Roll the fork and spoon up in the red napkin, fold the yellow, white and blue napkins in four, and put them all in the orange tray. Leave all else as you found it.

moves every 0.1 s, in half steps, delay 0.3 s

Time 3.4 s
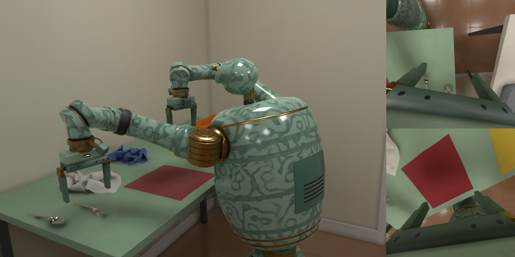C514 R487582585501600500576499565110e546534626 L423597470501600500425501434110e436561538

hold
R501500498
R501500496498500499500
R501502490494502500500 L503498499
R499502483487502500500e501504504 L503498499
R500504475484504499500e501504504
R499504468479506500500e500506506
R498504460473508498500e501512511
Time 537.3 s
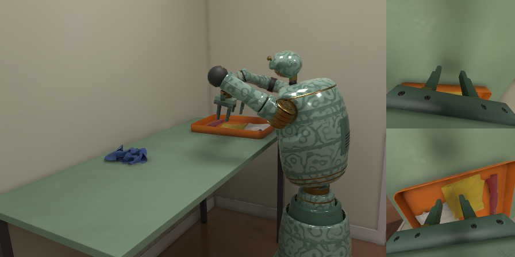C514 R555601733482598511417479552041e616567773 L530602694483598511417479552043e520535619

B508573500
B507571500
B507568500
B506565500
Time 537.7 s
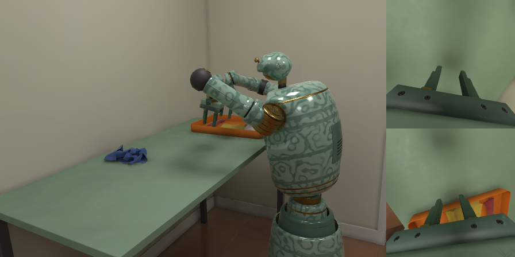C514 R535601708482598511417479552041e596567749 L511602670483598511417479552043e501535594

B506561500
B506557500
B506550501
B505543501
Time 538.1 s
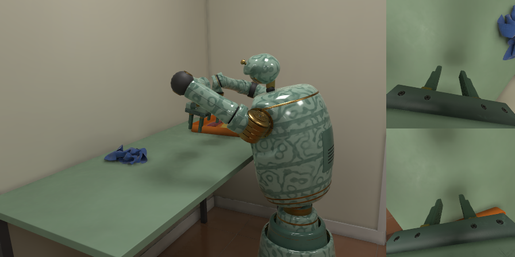C514 R519601689482598511417479552041e579567727 L495602650483598511417479552043e483535573

B504537500
B503530500
B502522500
B501514500
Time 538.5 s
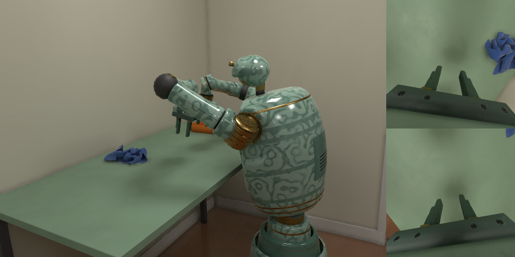C514 R506601672482598511417479552041e566567712 L482602634483598511417479552043e471535558

hold
hold
hold
R476506509501500503500 L473512506499500497497
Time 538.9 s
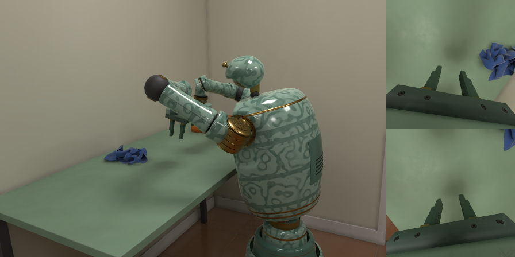C514 R501601666482598511417479552041e562567707 L477602627483598511417479552043e467535552

R451512516505500506500 L446524510497500495500
R439516521506500508500 L434532515497500495500
R439514521506502508500 L439530514497500495500
R444512518505502510500 L447528515497500497500
